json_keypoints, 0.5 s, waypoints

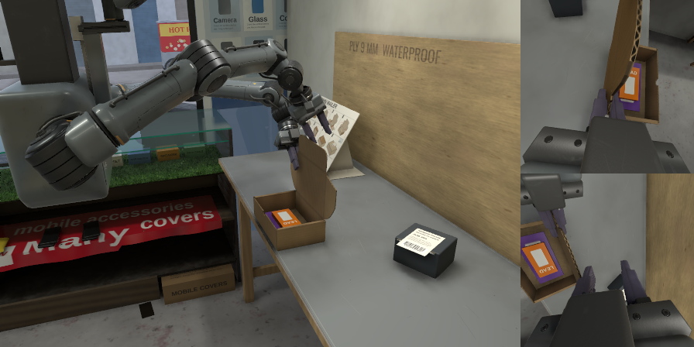R 701 25 288, 46 1 -89, 89 2 46, 44. L 659 97 168, 0 -71 -71, -100 -2 3, 7. Base. Camera 211 -1048 637, 25 89 -37, 96 -28 -3
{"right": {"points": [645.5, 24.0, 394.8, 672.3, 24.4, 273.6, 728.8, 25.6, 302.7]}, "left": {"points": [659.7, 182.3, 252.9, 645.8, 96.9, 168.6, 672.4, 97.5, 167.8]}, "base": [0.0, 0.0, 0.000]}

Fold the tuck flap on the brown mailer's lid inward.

{"right": {"points": [603.7, 22.1, 386.4, 619.4, 22.8, 263.3, 678.3, 23.9, 287.2]}, "left": {"points": [648.7, 181.9, 252.8, 643.2, 96.7, 167.9, 663.2, 97.1, 168.6]}, "base": [0.0, -0.2, 0.000]}
